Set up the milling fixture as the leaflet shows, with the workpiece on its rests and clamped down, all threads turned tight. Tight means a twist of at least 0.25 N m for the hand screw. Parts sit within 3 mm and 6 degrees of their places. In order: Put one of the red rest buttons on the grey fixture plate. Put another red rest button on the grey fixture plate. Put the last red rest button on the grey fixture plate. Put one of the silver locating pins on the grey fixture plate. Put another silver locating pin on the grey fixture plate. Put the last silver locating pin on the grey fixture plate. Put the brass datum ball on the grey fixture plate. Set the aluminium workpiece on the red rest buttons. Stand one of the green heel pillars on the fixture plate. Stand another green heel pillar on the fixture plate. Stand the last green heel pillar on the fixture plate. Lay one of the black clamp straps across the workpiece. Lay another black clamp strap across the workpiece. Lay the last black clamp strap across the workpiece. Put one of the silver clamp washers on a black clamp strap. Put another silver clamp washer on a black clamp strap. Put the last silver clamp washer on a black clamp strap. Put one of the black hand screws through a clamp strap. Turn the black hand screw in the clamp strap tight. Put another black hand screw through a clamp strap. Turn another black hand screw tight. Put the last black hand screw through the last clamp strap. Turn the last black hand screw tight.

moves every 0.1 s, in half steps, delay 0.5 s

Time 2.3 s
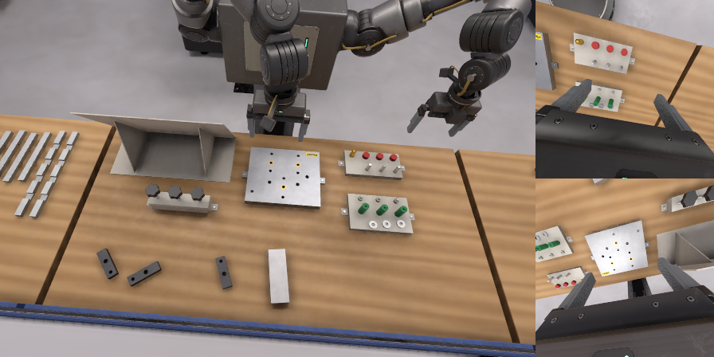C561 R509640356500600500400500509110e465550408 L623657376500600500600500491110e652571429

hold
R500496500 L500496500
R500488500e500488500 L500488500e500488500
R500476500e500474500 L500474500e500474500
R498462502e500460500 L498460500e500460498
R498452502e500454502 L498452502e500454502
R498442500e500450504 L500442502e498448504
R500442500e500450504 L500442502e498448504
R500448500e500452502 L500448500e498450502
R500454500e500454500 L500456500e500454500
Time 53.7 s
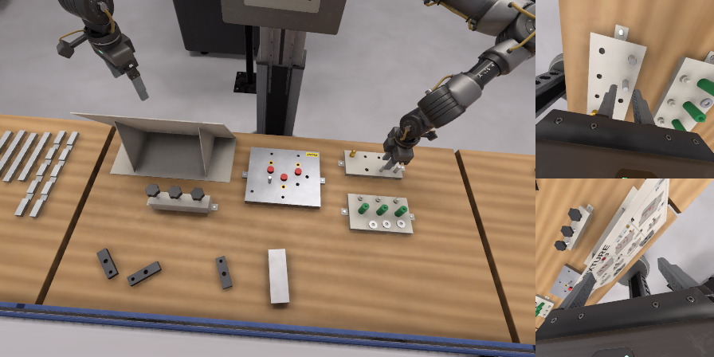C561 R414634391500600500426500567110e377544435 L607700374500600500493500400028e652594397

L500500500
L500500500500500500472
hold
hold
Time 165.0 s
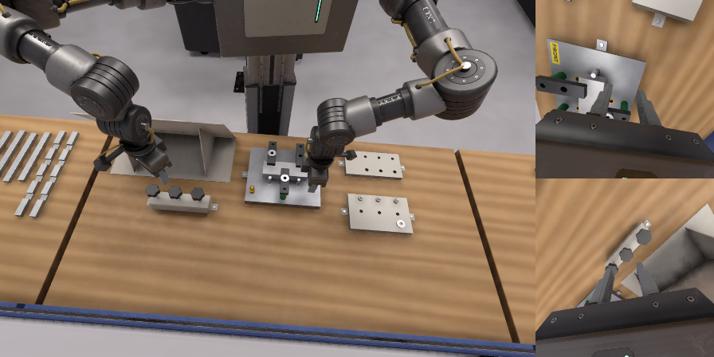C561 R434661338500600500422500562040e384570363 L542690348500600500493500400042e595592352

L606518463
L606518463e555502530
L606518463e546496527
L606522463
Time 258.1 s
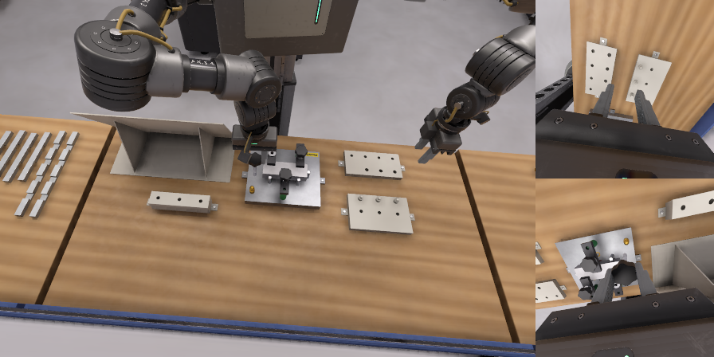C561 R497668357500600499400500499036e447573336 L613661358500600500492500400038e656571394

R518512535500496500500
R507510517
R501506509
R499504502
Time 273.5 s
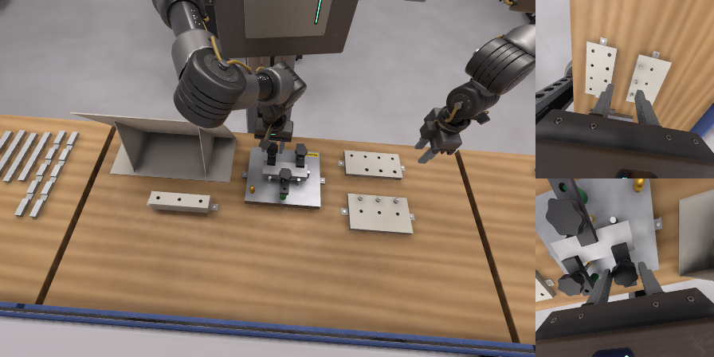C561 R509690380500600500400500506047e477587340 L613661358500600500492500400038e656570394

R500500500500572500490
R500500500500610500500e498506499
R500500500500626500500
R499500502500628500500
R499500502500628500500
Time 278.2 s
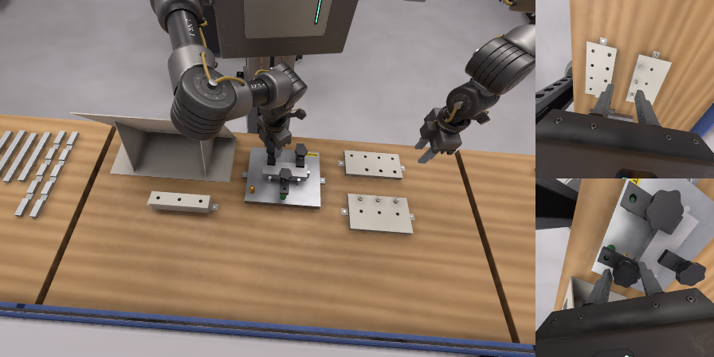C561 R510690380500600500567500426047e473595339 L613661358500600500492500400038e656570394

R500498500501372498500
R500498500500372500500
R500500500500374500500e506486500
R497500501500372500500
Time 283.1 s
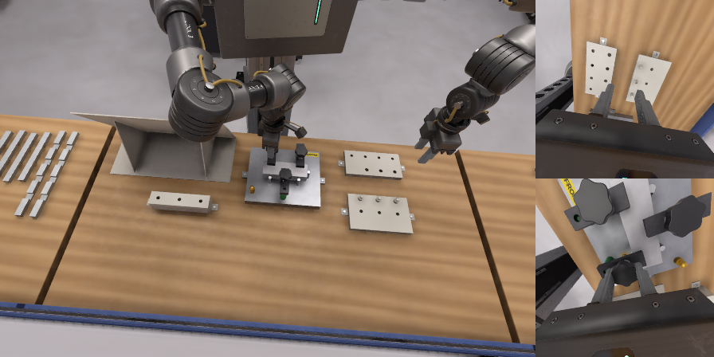C561 R509690380500600500470500405036e472597339 L613661358500600500492500400038e656570394

hold
hold
hold
R500498500500474500500
R500498500500426500500
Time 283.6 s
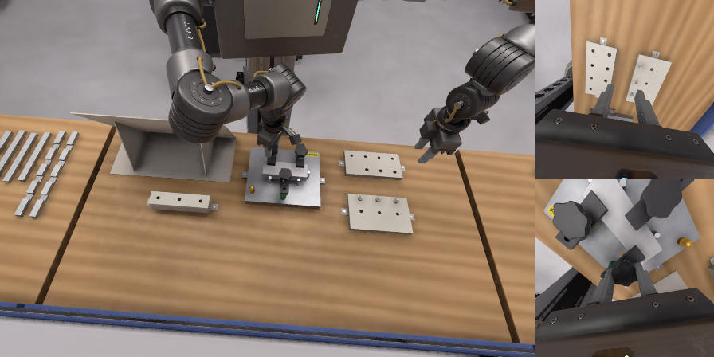C561 R509690380500600500448500415036e472597339 L613661358500600500492500400038e656570394

R500500500500388500500e506486500
R500500500500376500500
R500500500500374500500
R499500502500372500500
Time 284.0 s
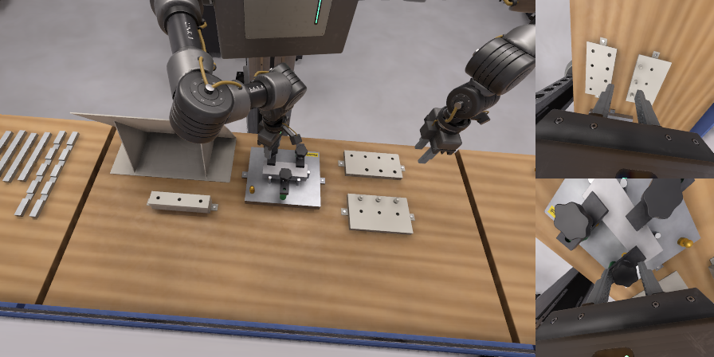C561 R509691380500600500448500415047e472597339 L613661358500600500492500400038e656570394

R500500500500370500500
R498500499500370500500e508490502
R500500500500372500500
R499500502500372500500
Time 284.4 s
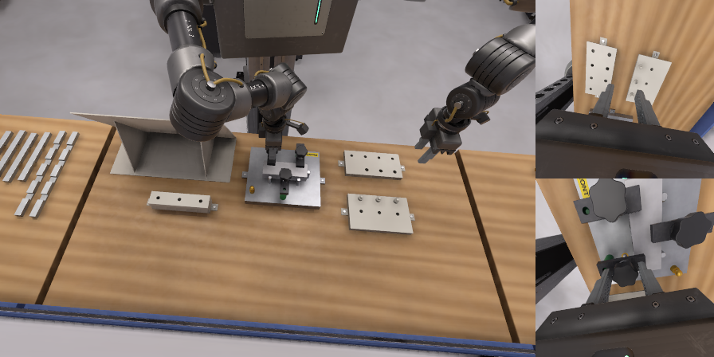C561 R509690380500600500508500400047e473595339 L613661358500600500492500400038e656570394

R499500502501372498500
R497500501501372498500e504488501
R498500499500372500500
R500498500500372500500
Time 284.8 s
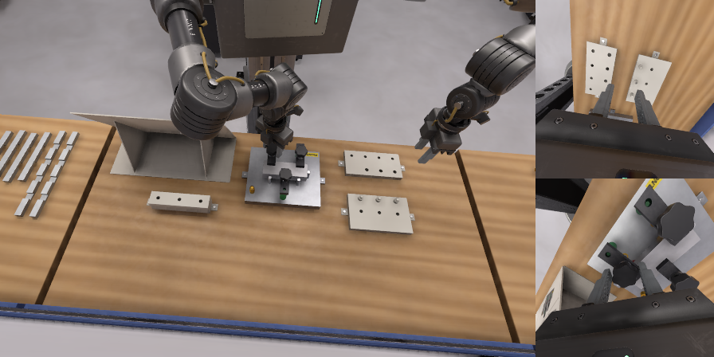C561 R510690380500600500582500442047e474595339 L613661358500600500492500400038e656570394

R500498500500372500500
R498500499500374500500
R498500499500370500500e506490502
R500500500500372500500
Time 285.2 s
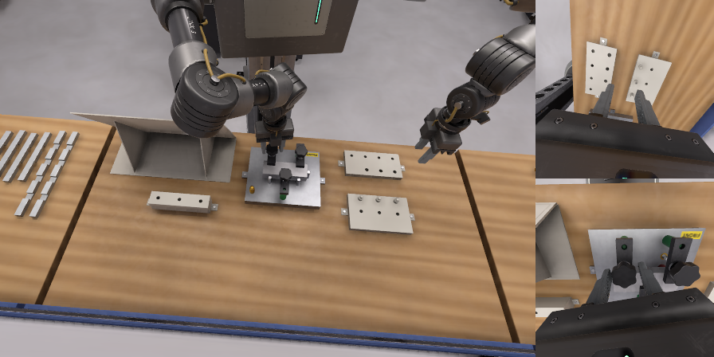C561 R509691380500600500597500525047e474593339 L613661358500600500492500400038e656570394

R499500502500372500500
R500500500500372500500e504490499
R498500499500372500500
R498500499500372500500
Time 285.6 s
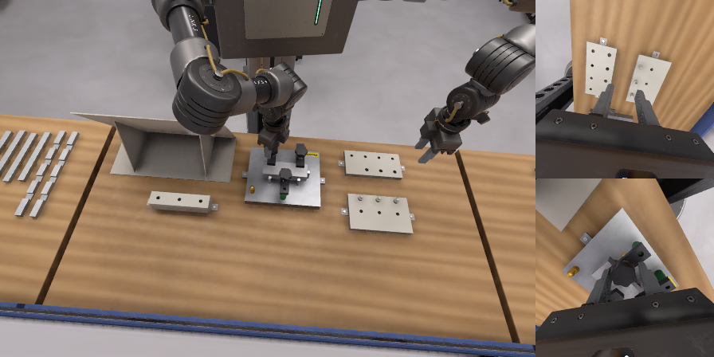C561 R509690380500600500543500590047e475591339 L613661358500600500492500400038e656570394

R500500500500372500500e504492499
R501498498500372500500
R500500500500400500483
R499500502502444501500
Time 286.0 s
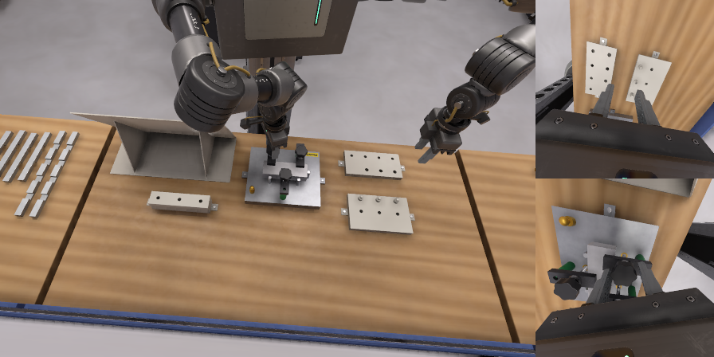C561 R509690380500600500458500591047e477589340 L613661358500600500492500400038e656570394

hold
R500500500500498500500
R500500500500526500500
R500500500500572500500e500500500 Le500498500
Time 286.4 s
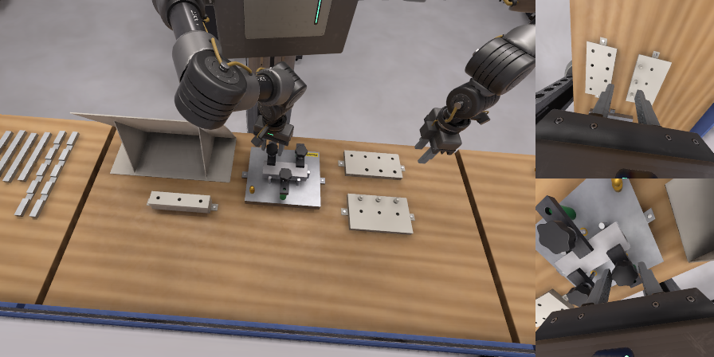C561 R509690379500600499404500527047e478588340 L613661358500600500492500400038e656570394

R500500500500610500490
R500500500500624500500
R499500502500626500500
R499500502500628500500e498506499
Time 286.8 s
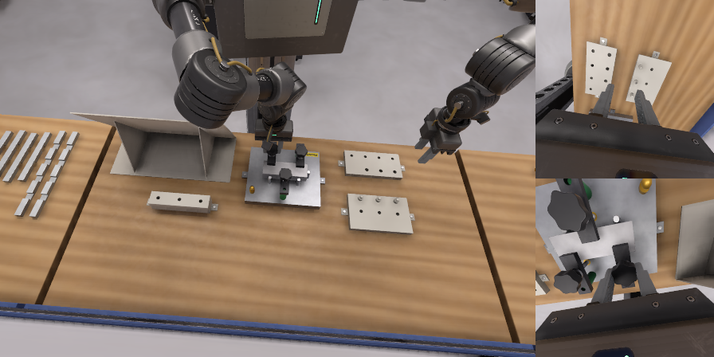C561 R509690380500600500400500502036e478587340 L613661358500600500492500400038e656570394

R499500502500626500500
R499500502500626500500
R499500502500628500500
R499500504500628500500e496508499
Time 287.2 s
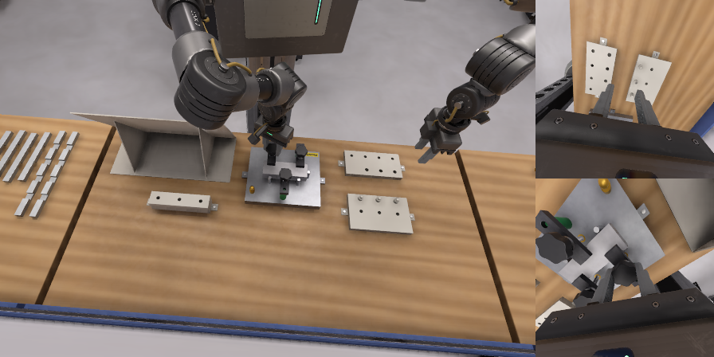C561 R509690380500600500420500560036e477588340 L613661358500600500492500400038e656570394

R499500504500628500500
R499500504500626500500
R499500504500626500500
R501500504500626500500e498506499
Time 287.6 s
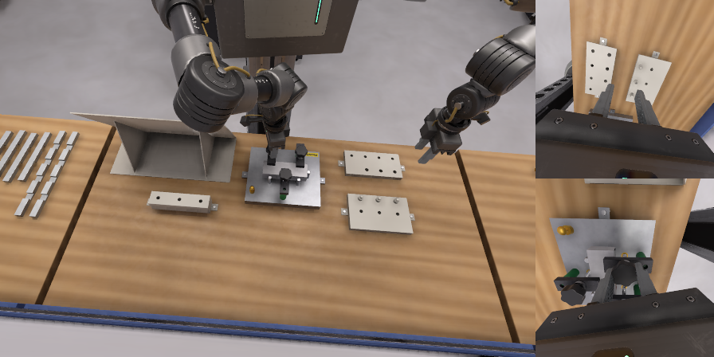C561 R509691379500600500493500600036e476590340 L613661358500600500492500400038e656570394

R501500504500628500500
R501500504500626500500
R501500504500628500500
R501500504500626500500e498506499
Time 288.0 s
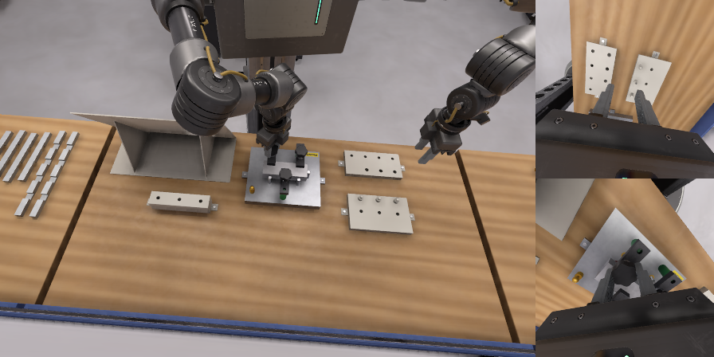C561 R509691379500600500572500569036e475592339 L613661358500600500492500400038e656570394

R503500503500626500500
R503500503500626500500
R503500503500628500500
R503500503500628500500
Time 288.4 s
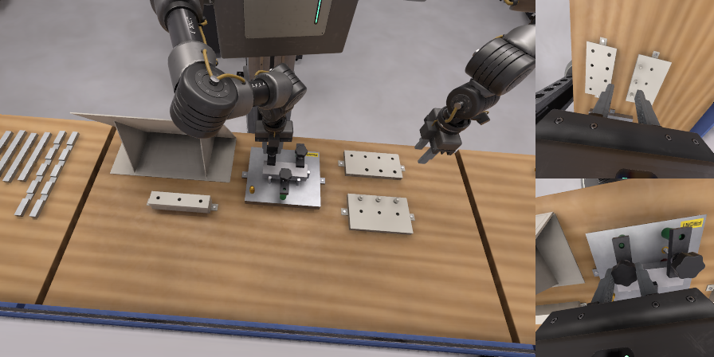C561 R509691379500600500600500490036e474594339 L613661358500600500492500400038e656570394

R503500503500602500500e500504500
R504500501500558500500
hold
hold
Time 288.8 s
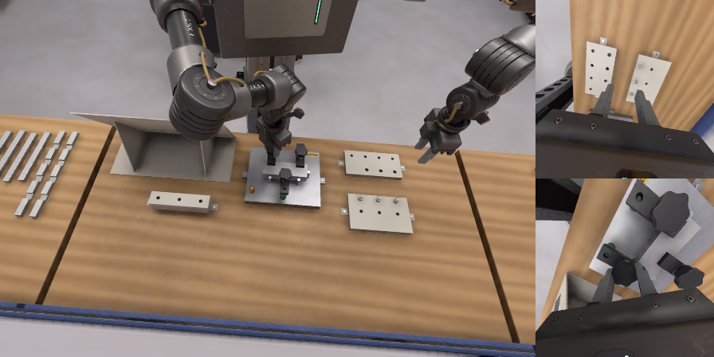C561 R509691379500600500557500418036e473595339 L613661358500600500492500400038e656570394

hold
R502500501500504500518
hold
hold
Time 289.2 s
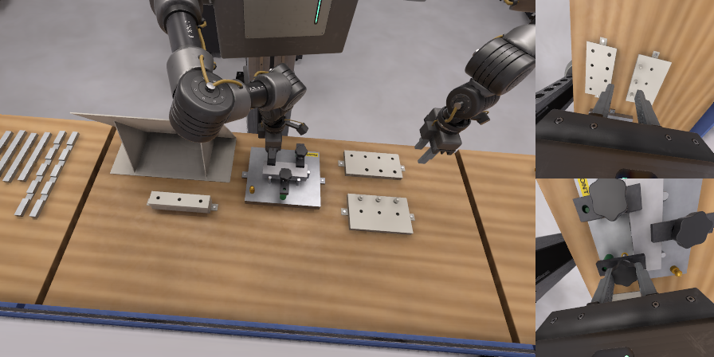C561 R509691379500600500497500400036e472596339 L613661358500600500492500400038e656570394

hold
R500496500
R500478500
R501454498e509442499
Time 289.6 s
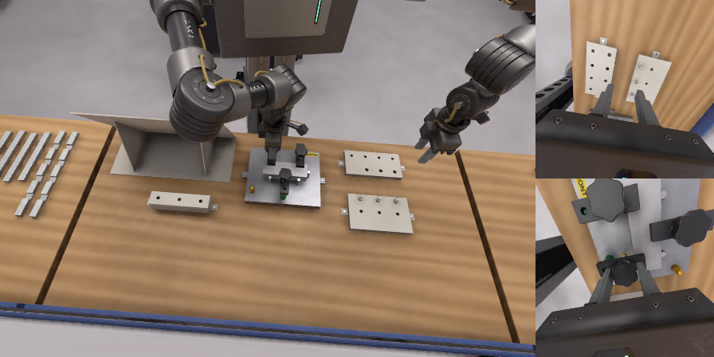C561 R509691379500600500495500400048e472596339 L613661358500600500492500400038e656570394

R500432485e501410498
R499422470e480402496
R499434458e464424495
R497452451
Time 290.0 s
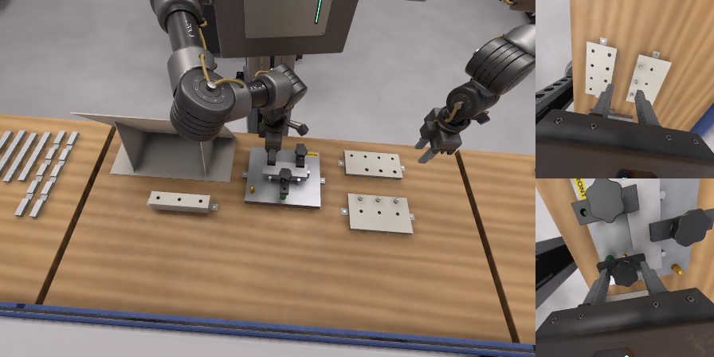C561 R509690380500600500494500400054e473596339 L613661358500600500492500400038e656570394

R493456437
R487446422
R476438412
R466436409
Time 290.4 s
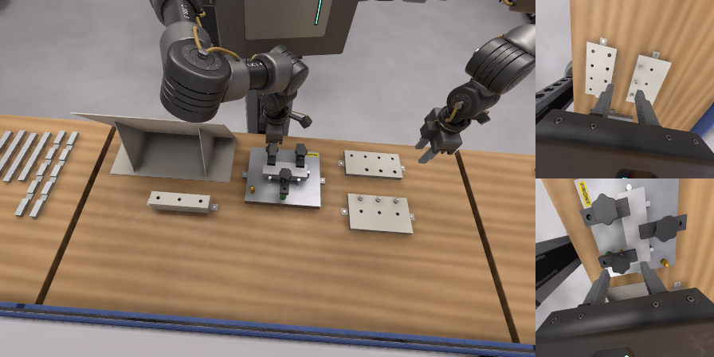C561 R510679377500600500494500400054e472582339 L613661358500600500492500400038e656570394

R460442420
R463450433e438458510
R464458440e450464511
R466464443e450468511
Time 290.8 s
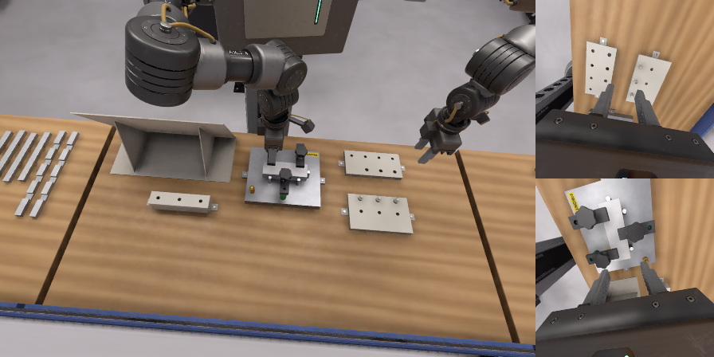C561 R508667363500600500494500400054e462572338 L613661358500600500492500400038e656570394

R470480455
R478498470
hold
R497504495
